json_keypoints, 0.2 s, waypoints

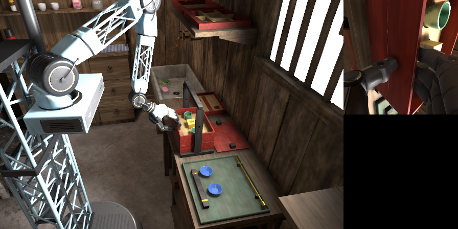R 514 280 114, 69 10 -72, 71 10 70, 9, tips 0 -18 175, 30 14 178, 0 14 178, -30 14 178. Base. Camera 449 -827 937, 4 83 -56, 100 -5 -1
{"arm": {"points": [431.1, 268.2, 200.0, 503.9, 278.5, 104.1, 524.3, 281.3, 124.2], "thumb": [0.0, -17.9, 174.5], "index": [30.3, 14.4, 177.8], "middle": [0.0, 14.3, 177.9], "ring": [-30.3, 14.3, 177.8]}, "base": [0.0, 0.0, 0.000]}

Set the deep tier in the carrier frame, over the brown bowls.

{"arm": {"points": [429.2, 267.1, 199.3, 502.9, 277.8, 104.0, 524.1, 280.6, 125.6], "thumb": [0.0, -18.4, 174.6], "index": [30.3, 15.1, 177.7], "middle": [0.0, 15.0, 177.8], "ring": [-30.3, 14.9, 177.6]}}
